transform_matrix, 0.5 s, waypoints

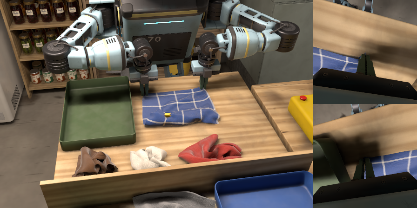R 330 -107 13, -4 1 -100, 0 100 1, 6. L 325 145 14, -6 -2 -100, 0 100 -2, 2. Base. Camera 1441 -201 832, -78 10 -62, 14 99 -1
right matrix: -0.999 -0.003 -0.037 0.330 -0.003 1.000 0.012 -0.107 0.037 0.012 -0.999 0.013; gripper: 0.006
left matrix: -0.998 0.005 -0.059 0.325 0.006 1.000 -0.016 0.145 0.059 -0.017 -0.998 0.014; gripper: 0.002
base: 0.000 0.000 0.000

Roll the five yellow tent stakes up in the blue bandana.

right matrix: -0.999 -0.002 -0.042 0.330 -0.003 1.000 0.015 -0.107 0.042 0.015 -0.999 0.017; gripper: 0.000
left matrix: -0.998 0.006 -0.061 0.326 0.007 1.000 -0.015 0.145 0.061 -0.016 -0.998 0.020; gripper: 0.000
